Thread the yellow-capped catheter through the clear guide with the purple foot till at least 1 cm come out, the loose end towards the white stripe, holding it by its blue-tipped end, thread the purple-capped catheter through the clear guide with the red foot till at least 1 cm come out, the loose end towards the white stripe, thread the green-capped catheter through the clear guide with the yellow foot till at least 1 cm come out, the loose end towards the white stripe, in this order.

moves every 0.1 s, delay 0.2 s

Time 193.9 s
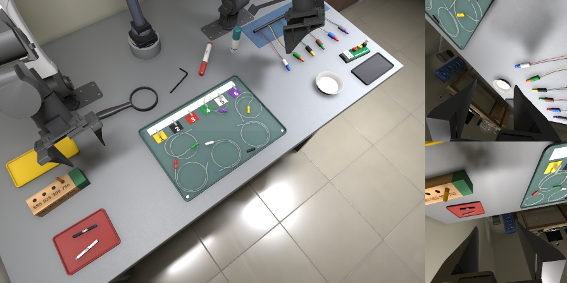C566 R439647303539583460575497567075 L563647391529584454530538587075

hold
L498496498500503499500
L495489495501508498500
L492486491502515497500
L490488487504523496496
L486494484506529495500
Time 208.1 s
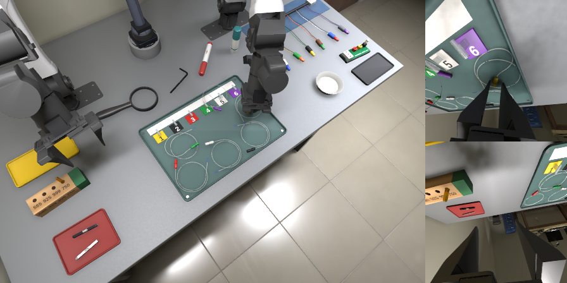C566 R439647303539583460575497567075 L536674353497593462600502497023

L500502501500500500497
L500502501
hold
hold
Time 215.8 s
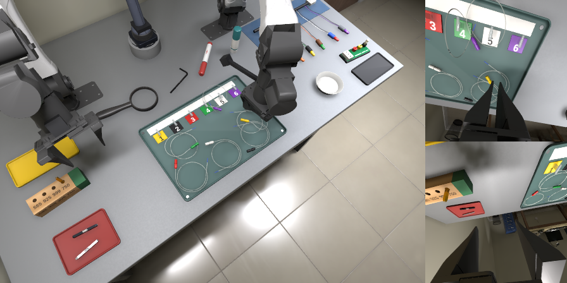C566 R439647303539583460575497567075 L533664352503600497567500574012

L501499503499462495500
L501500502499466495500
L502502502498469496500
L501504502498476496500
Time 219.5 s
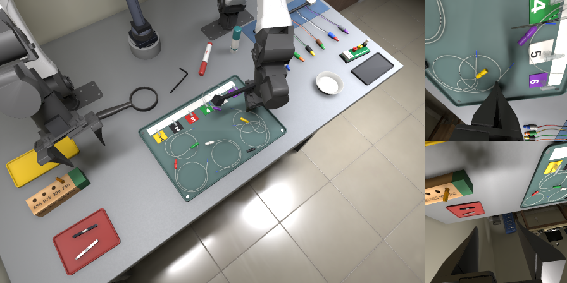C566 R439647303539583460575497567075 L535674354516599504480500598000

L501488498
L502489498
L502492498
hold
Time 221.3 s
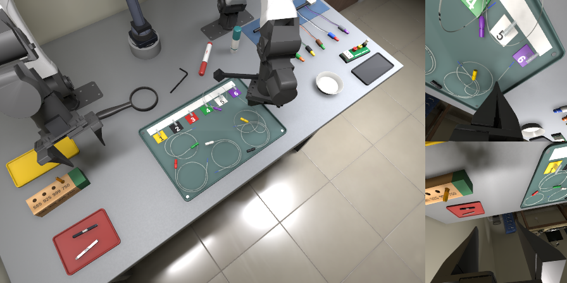C566 R439647303539583460575497567075 L536670356511599495540500592000

L499499500499507500500
L500498500500504500500
hold
hold
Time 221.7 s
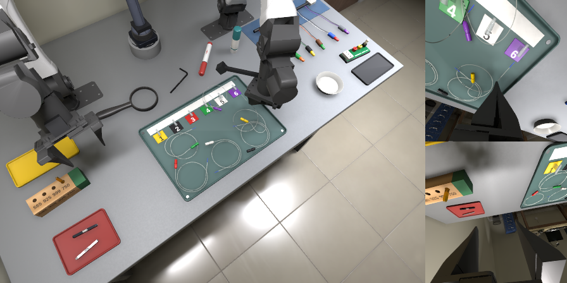C566 R439647303539583460575497567075 L536670357510599493553501585000

hold
L499499499499501501500
hold
hold
hold
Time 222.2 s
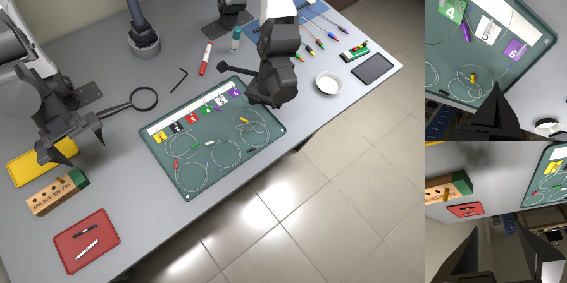C566 R439647303539583460575497567075 L536670357510599493554501584000

L498500500
L496501499
L497501499500499500500
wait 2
L500500500
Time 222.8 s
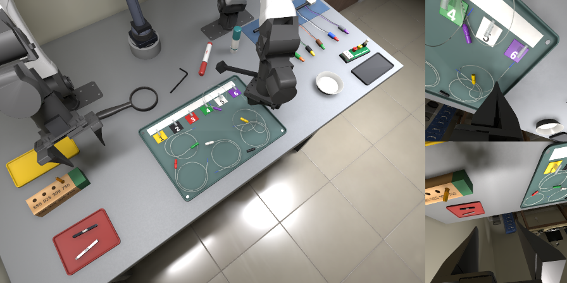C566 R439647303539583460575497567075 L535670357510599493553501585000

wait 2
L499501501
L499500502
L498500503
L498499503
L497499504
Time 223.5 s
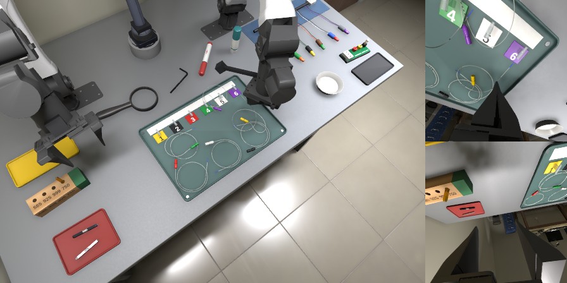C566 R439647303539583460575497567075 L535670358510599493553501585000

L496498504499499500500
L495499506
L495499507
L493500509
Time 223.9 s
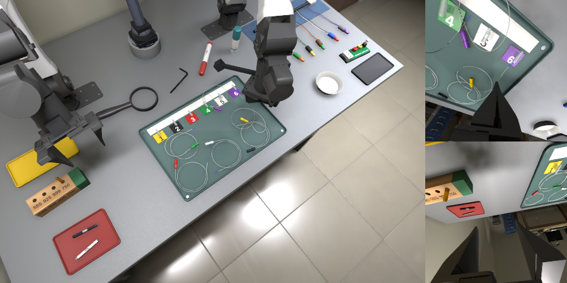C566 R439647303539583460575497567075 L534670359509599492553501585000

L492500509
L492500510
L493499510
L492499509
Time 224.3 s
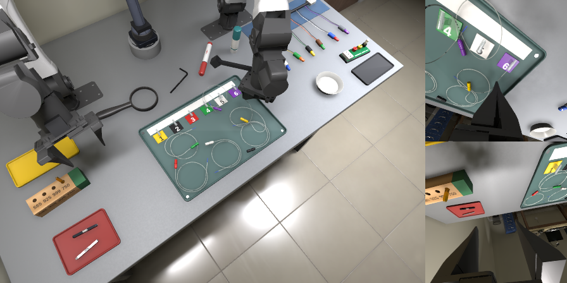C566 R439647303539583460575497567075 L531670363509599493553501585000

L492499508
L493499508
L494499508
L496499506
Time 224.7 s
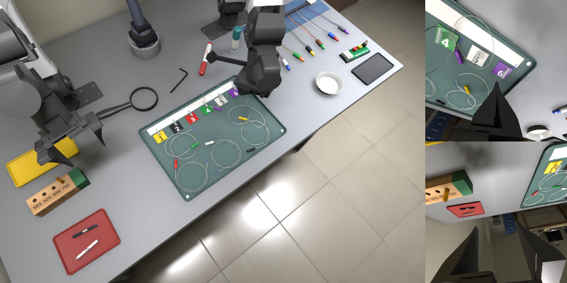C566 R439647303539583460575497567075 L528670367509599493553501585000

L498500502
hold
hold
hold
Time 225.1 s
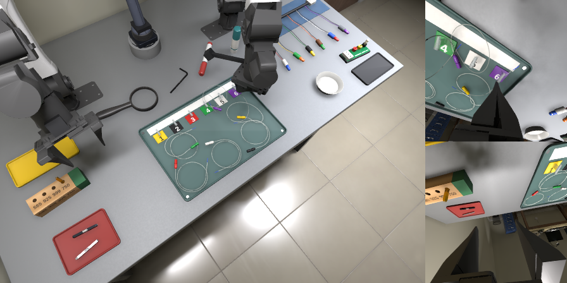C566 R439647303539583460575497567075 L527670368509599493553502585000

L503500497
L505500494500500500500
L508500489
L511500486
L513500484
L513500485
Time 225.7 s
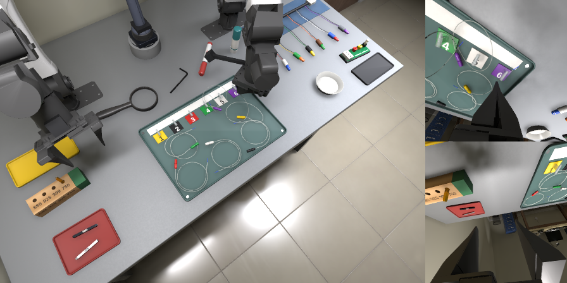C566 R439647303539583460575497567075 L529670365509599492553502585000

L512499487
L509499490
L506499493
L503500496
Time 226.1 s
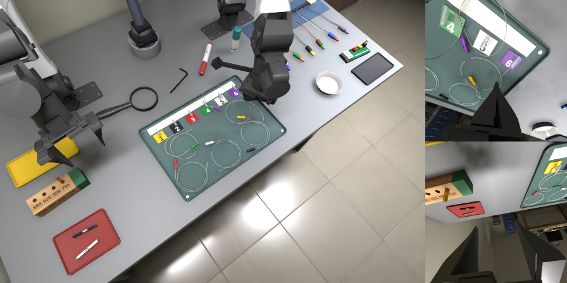C566 R439647303539583460575497567075 L534670359509599492552502585000

hold
hold
hold
hold
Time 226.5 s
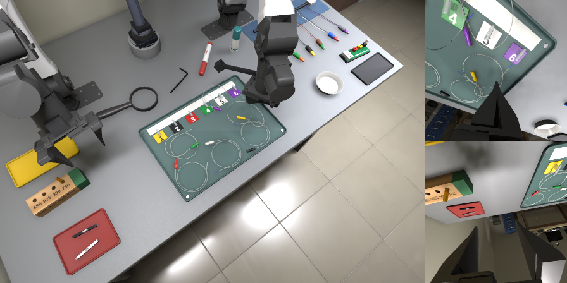C566 R439647303539583460575497567075 L535670358509599492553502585000

hold
L499500502
L497499503
L497499504
L497498503
L496498504
L494498505499500500500
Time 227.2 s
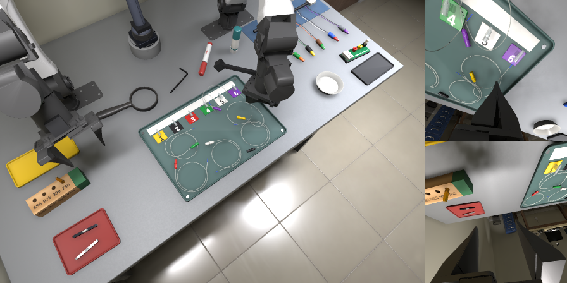C566 R439647303539583460575497567075 L534670359509599493553501585000

L493499507
L493499508
L492499509
L492499509
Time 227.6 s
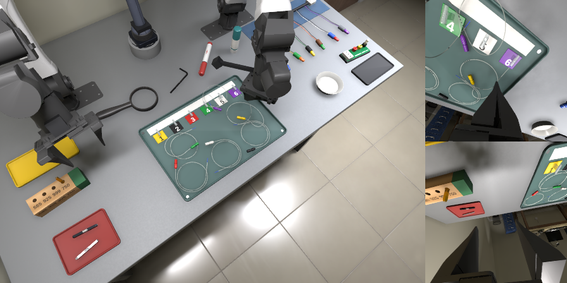C566 R439647303539583460575497567075 L532669362509599492553502585000

L492499509
L492499508
L492499508
L493499506
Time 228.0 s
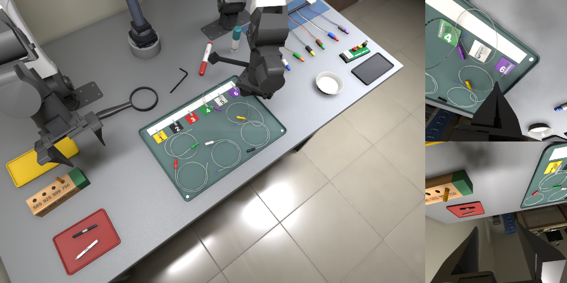C566 R439647303539583460575497567075 L530669365509599492553502585000

L496499505
L498499503
L499499502500499499500
L499499500
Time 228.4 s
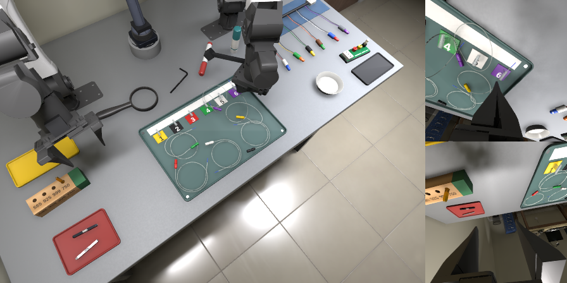C566 R439647303539583460575497567075 L527669367509599492553502585000

hold
hold
hold
L500500500500500500520
L500500500500500500522
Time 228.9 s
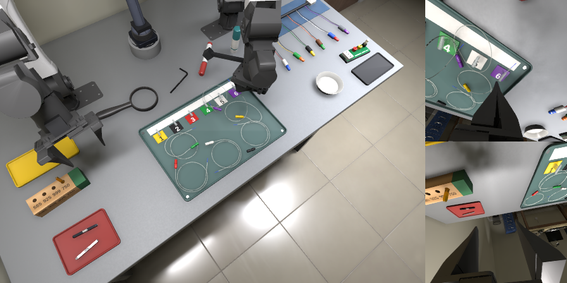C566 R439647303539583460575497567075 L527669368510599493552501585000

L501499499
L501498499
L501498498
hold
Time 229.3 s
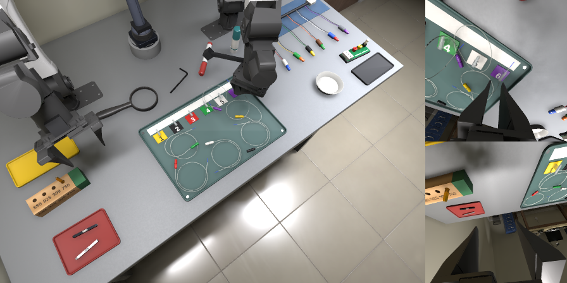C566 R439647303539583460575497567075 L527669367509599493552501585022

hold
hold
L499491495498503499500
L497483488495507497500
L493482473492513494500
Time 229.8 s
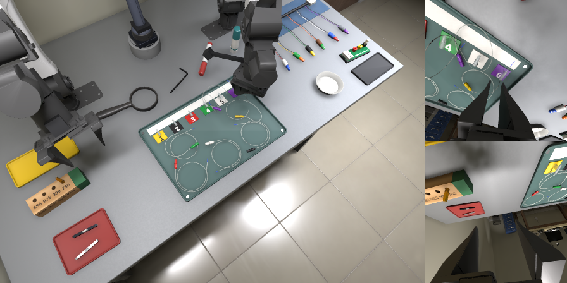C566 R439647303539583460575497567075 L527668367510599492552501585022

L488486460490519491503
L486493452489523489500
L486500453490523489500
L488508462494518491500
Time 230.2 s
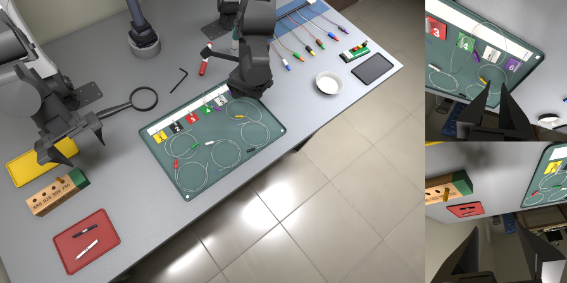C566 R439647303539583460574497567075 L523662355515596478569506573025

L491512472496513493500
L494512482498508495500
L497509489499505497500
L498506493500503498500
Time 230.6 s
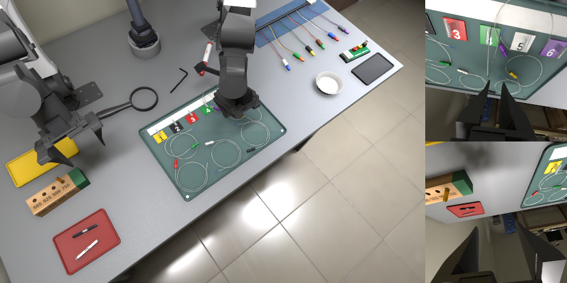C566 R439647303539583460575497567075 L519666342519592466584503555025

hold
hold
L500501498
hold
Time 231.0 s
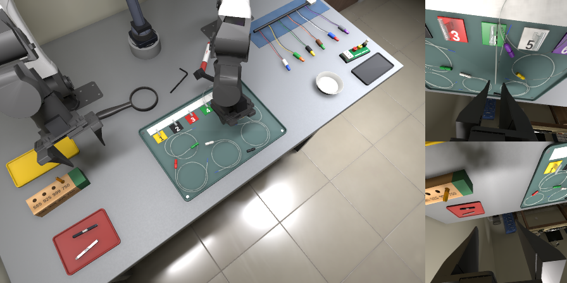C566 R439647303539583460575497567075 L518668340520592465585501552025

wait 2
L498500502499500500495
L496500505
L493502509
L491503511
L489504513
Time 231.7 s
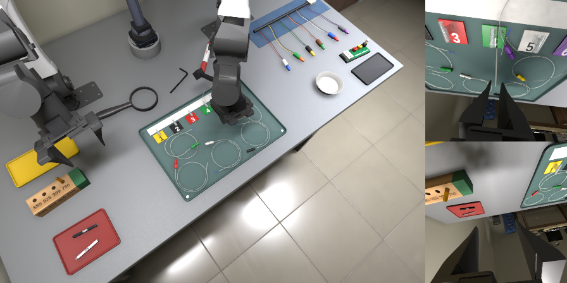C566 R439647303539583460575497567075 L517668341520592465585502552020

L490504512499500500494
L491503511
L493502509
L495501507
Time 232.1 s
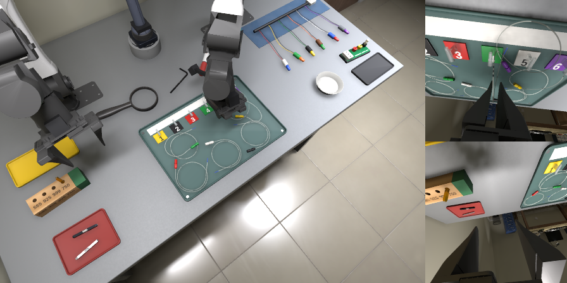C566 R439647303539583460575497567075 L513670346519592465586502552014

L497501504
L498500502
hold
hold
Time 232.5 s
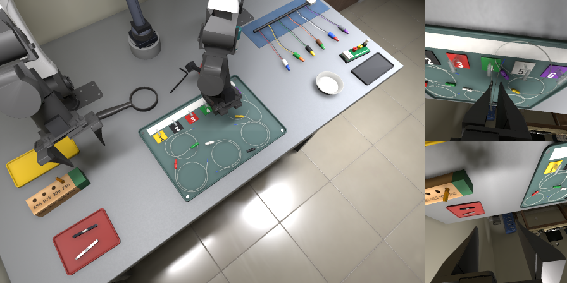C566 R439647303539583460575497567075 L511671349519592465585502552014

hold
L500499500499500500486
hold
L499499501500500500500
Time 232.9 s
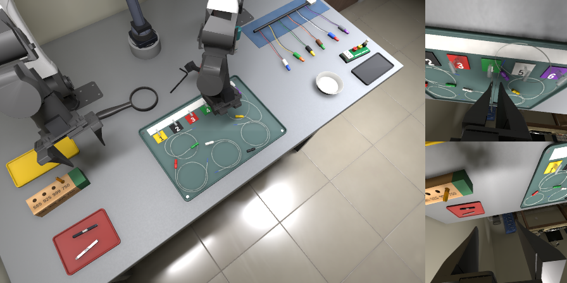C566 R439647303539583460575497567075 L511671349519592465585502552000

L500499500
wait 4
L501499497
L503500494500500500500
L503500491
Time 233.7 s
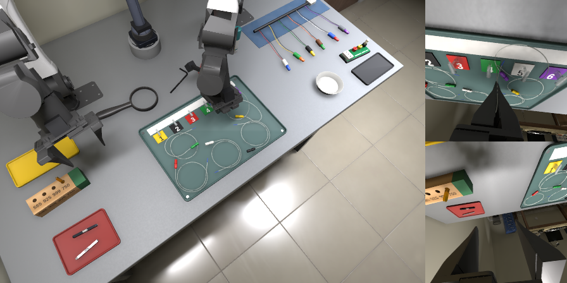C566 R439647303539583460575497567075 L512671349519592465585502552000

L505500489
L506499487
L507498486
L507497487
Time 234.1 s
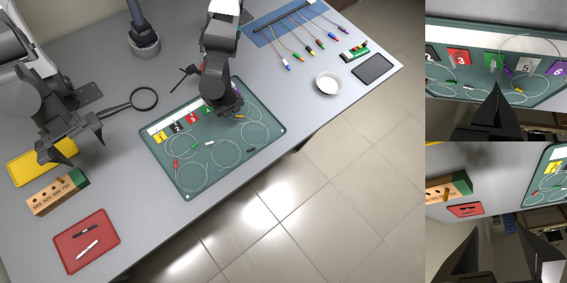C566 R439647303539583460575497567075 L513671345519592465585502552000

L506496489
L504495491
L503496493
L502498496
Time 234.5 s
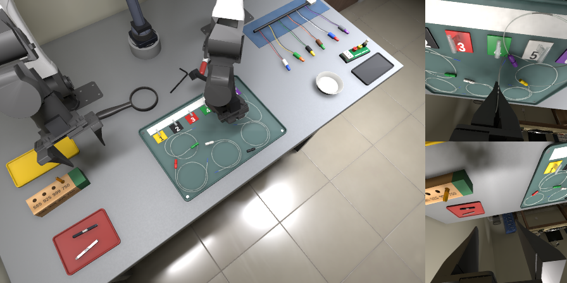C566 R439647303539583460575497567075 L515669340519592465585502552000

L501499498
hold
hold
hold
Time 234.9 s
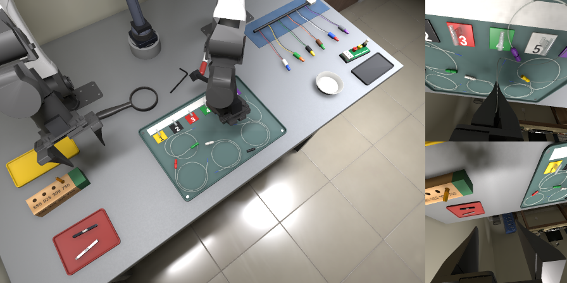C566 R439647303539583460575497567075 L516668339520592465585502552000

hold
L497500499501499502500
L493499497501496503500
L491498495500493505500
L488498494500491507500
L484498493500489508500
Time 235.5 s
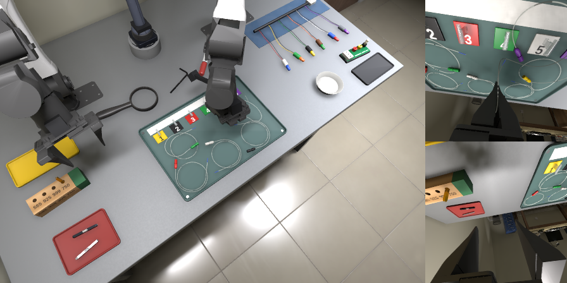C566 R439647303539583460575497567075 L513667338518592466583505556000

L482500491500488509500
L483501492500489508500
L486502493500490507500
L490502495500493505500
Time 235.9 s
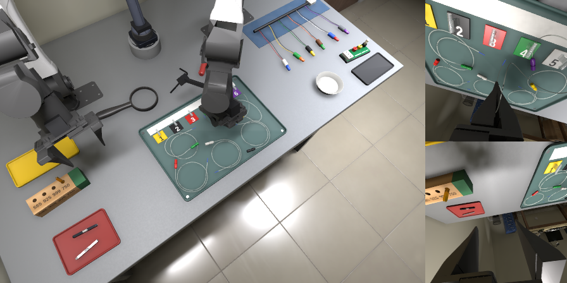C566 R439647303539583460575497567075 L507667335512594468572513568000

L493502497500495504500
L495501498
hold
hold
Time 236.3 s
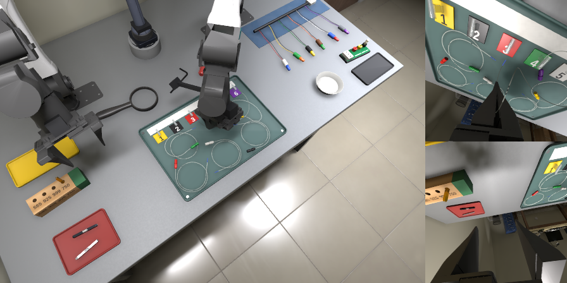C566 R439647303539583460575497567075 L504667334510595469566517573000

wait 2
L497502501502499502500
L497502503503498504500
L496501503503498504500
L497501503503498503500
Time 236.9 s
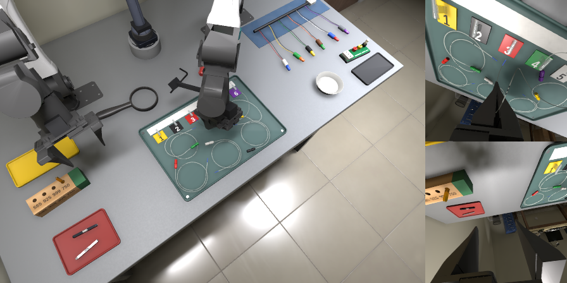C566 R439647303539583460575497567075 L504667334509595470565517574000

L498501501502498502500
L499501501
hold
hold
